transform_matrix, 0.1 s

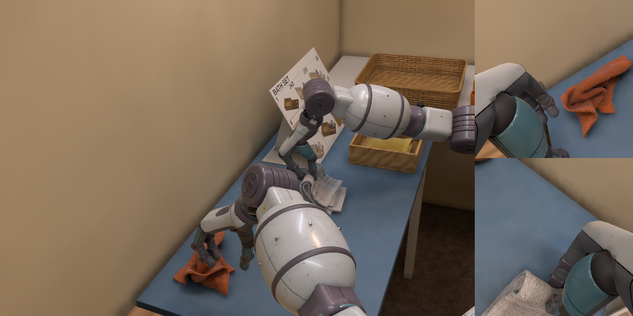R 728 -274 870, -35 1 -94, 94 1 -35, 3, tips 15 39 153, 27 61 154, 6 65 156. L 759 193 940, 0 1 -100, -100 0 0, 52, tips 21 -22 153, 30 -94 155, 6 -94 155. Camera 343 943 1693, 38 -77 -50, -91 -40 -8
right matrix: -0.005 0.936 -0.353 0.728 1.000 0.009 0.010 -0.274 0.013 -0.352 -0.936 0.870; gripper: 0.003; thumb: 0.015 0.039 0.153; index: 0.027 0.061 0.154; middle: 0.006 0.065 0.156
left matrix: 0.002 -1.000 -0.004 0.759 -1.000 -0.002 0.005 0.193 -0.005 0.004 -1.000 0.940; gripper: 0.052; thumb: 0.021 -0.022 0.153; index: 0.030 -0.094 0.155; middle: 0.006 -0.094 0.155

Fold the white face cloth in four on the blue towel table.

right matrix: 0.004 0.941 -0.337 0.744 1.000 0.000 0.012 -0.275 0.012 -0.337 -0.941 0.854; gripper: 0.000; thumb: 0.024 0.068 0.144; index: 0.029 0.045 0.147; middle: 0.007 0.054 0.150
left middle: 0.006 -0.094 0.154
